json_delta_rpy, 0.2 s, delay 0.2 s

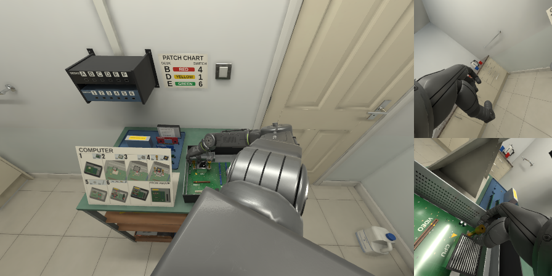R 396 -462 80, 1 2 -100, 93 38 2, 21, tips 13 22 105, 20 56 106, 5 56 105, -8 35 54, -18 33 49. L 530 300 378, 41 8 -91, -90 15 -40, 28, tips 13 -11 91, 13 -67 92, 5 -36 62, -8 -34 55, -18 -33 50. Base. Head -60 46. Camera 93 -71 773, 35 -61 -72, -87 -50 0

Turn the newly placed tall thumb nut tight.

{"right": {"grip": 0.17, "thumb": {"thumb_x": 0.0, "thumb_y": 5.7, "thumb_z": 0.0}, "index": {"index_x": 0.0, "index_y": -6.1, "index_z": 0.0}, "middle": {"middle_x": 0.0, "middle_y": -4.1, "middle_z": 0.0}}}
